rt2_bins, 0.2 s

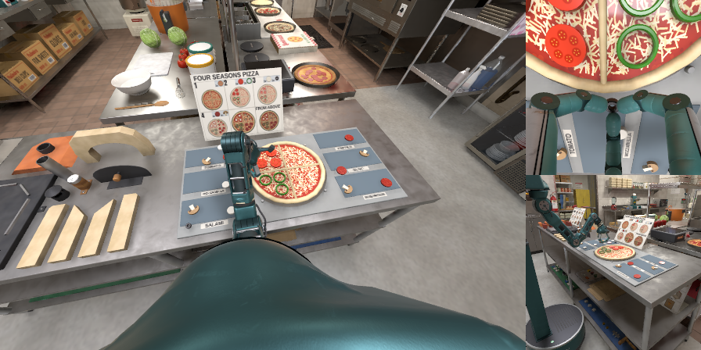R 530 -33 65, 1 0 -100, -88 48 0, 14, tips 0 -17 136, 12 7 136, -12 7 136. Base. Head -10 55. Camera 101 -13 650, 56 -10 -82, -18 -98 0

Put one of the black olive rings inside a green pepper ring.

0 115 101 124 128 127 122 255 128 128 128 128 128 128 128 128 128 128 128 128 128 128
